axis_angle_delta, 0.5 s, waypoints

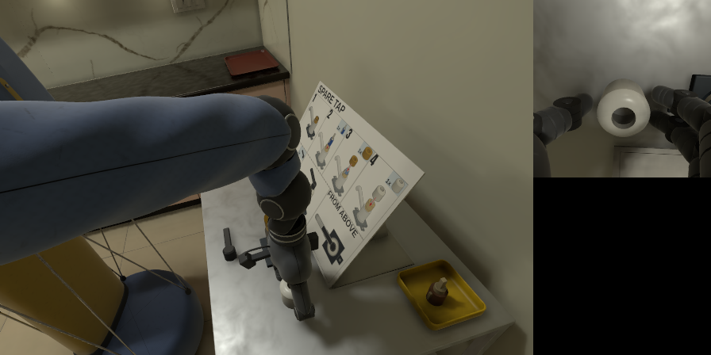R 753 -291 30, -1 0 -100, -24 97 0, 64, tips 0 -44 177, 15 42 178, -15 42 178. Base. Camera 768 -581 561, -8 77 -63, 99 1 -12

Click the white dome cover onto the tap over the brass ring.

position: 0.0 0.0 0.0; gripper: 4.7; thumb: 0.0 0.9 0.0; index: 0.0 -1.0 0.0; middle: 0.0 -0.9 0.0
base: 0.0 0.0 0.0
